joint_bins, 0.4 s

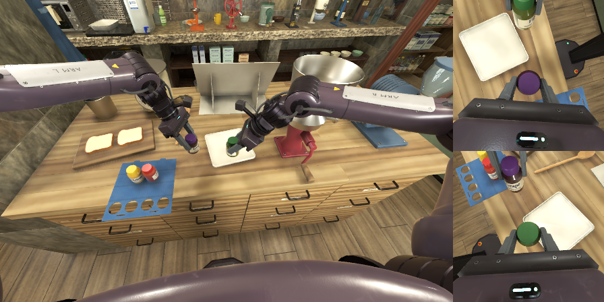R joints 102 53 -105 111 -48 8 87, 516 -83 149, 24 52 -82, 91 -41 0, 48. L joints 113 24 -123 79 -53 45 42, 554 73 147, -15 -38 -91, -93 37 0, 49. Torso joints 779. Base. Camera 134 -10 585, 63 -8 -77, -12 -99 0

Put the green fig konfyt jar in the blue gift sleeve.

127 139 129 143 126 126 125 89 128 127 128 127 128 129 128 90 128 128 128 128
